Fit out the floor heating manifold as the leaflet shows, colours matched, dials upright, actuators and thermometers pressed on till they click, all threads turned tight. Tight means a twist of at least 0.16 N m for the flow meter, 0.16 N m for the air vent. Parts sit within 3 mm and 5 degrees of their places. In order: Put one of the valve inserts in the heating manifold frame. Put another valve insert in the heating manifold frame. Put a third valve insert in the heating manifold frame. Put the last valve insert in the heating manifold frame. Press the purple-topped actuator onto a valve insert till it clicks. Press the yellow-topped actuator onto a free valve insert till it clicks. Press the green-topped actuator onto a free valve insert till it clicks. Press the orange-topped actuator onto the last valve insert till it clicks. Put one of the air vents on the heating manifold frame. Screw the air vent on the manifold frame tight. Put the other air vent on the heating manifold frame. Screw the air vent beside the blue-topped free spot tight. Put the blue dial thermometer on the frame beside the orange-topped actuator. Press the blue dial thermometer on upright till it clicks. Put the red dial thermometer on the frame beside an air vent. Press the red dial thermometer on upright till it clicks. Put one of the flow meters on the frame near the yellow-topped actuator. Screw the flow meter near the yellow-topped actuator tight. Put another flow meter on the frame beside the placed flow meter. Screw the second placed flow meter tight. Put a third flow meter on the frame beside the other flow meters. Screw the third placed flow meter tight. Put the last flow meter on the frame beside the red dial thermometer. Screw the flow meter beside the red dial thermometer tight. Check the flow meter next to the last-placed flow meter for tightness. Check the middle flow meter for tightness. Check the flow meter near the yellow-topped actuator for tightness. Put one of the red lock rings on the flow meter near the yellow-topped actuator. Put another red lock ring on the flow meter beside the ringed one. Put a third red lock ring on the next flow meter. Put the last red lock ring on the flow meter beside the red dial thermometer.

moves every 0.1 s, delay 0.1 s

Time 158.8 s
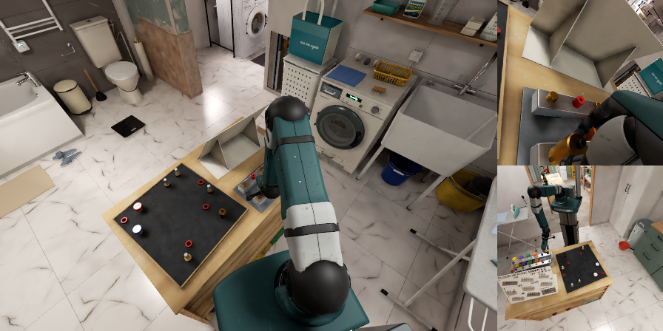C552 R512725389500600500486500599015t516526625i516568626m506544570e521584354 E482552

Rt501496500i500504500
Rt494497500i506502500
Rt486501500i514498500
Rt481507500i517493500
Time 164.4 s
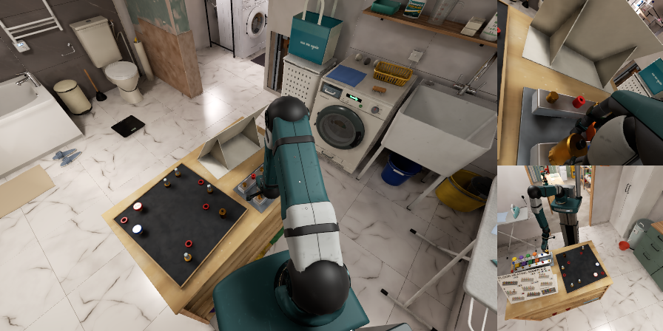C552 R512725389500600500486500599014t513526625i518567626m506544570e521584354 E482552

Rt504499500i496501500
Rt503496500i498504500
Rt501496500i499504500
Rt496497499i505503499
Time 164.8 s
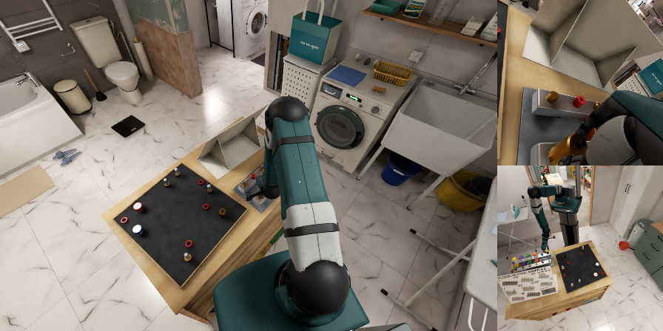C552 R512725389500600500486500599018t517524625i515570626m506544570e521584354 E482552

Rt487501499i512499499
Rt481506500i517494500
Rt483509500i515492500
Rt493510500i507490500
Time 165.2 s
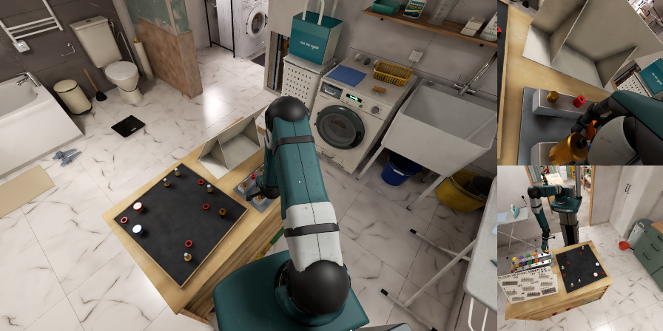C552 R512725389500600500486500599017t502525625i529569626m506544570e521584354 E482552

Rt505514499i497487498
Rt512516498i491484496
Rt515511499
hold
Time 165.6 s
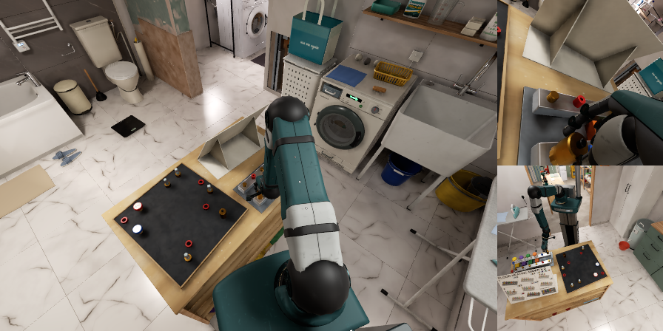C552 R512725389500600500486500599004t500533625i531561626m506544570e521584354 E482552

Rt515510498i492488495
Rt515512497i492488495
Rt515513496i491488494
Rt515514495i491487494
